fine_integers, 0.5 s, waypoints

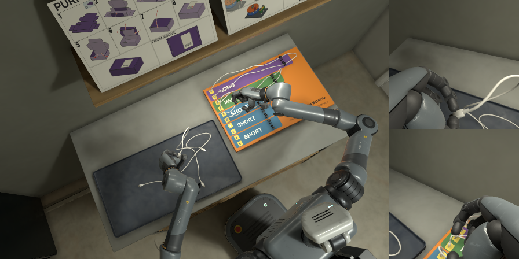R 594 -208 177, -1 51 -86, 100 6 2, 13, tips 17 26 108, 26 67 109, 6 44 75, -13 40 67. L 577 157 232, 0 -55 -84, -89 -39 25, 0, tips 17 -35 107, 25 -56 109, 6 -45 64, -13 -42 56. Base. Camera 286 218 1508, 25 -14 -96, -63 -77 -5
59394,-20846,17694,-18547,-19901,-5301,1276,1693,2604,10776,2578,6688,10885,560,4371,7484,-1310,4026,6679,57687,15745,23230,22365,-13582,4112,0,1696,-3474,10733,2475,-5600,10900,560,-4480,6434,-1349,-4212,5642,0,0,0

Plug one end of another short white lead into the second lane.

59257,-12760,18645,-13244,-25120,-8480,1295,1697,2580,10778,2560,6697,10880,560,4378,7464,-1336,4005,6618,56518,3374,19099,18944,-15497,4997,0,1820,-4436,10234,2377,-4557,10257,560,-4482,6425,-1330,-4176,5711,-1,0,5
